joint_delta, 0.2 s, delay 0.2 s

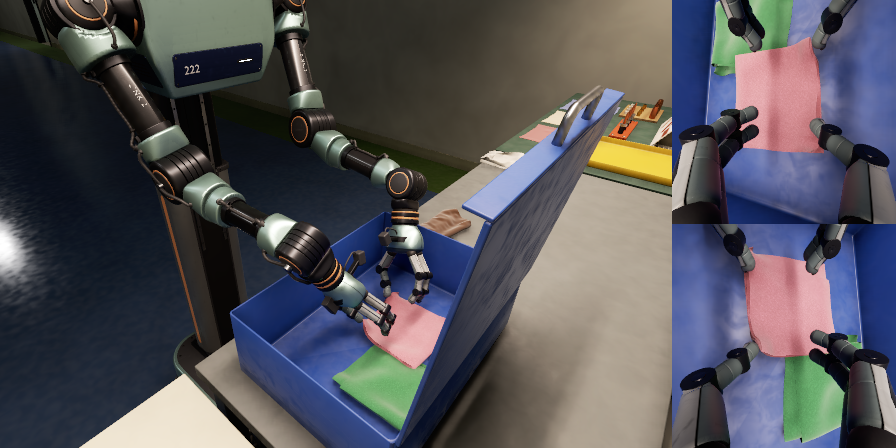R joints 22 -9 64 19 -66 -7, 610 -59 876, 33 44 -84, 93 -1 36, 56, tips 0 -37 146, 12 37 147, -12 36 147. L joints 23 -10 63 18 -66 -7, 610 47 877, 32 -44 -84, -93 1 -36, 56, tips 0 37 145, 12 -36 146, -12 -36 146. Torso joints 852. Base. Camera 925 -527 1458, -56 64 -54, 75 66 0

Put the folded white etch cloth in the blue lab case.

R505502529502432528499t500500500i500500500m500500500 L503502532503435529499t500500500i500500500m500500500 B500500500
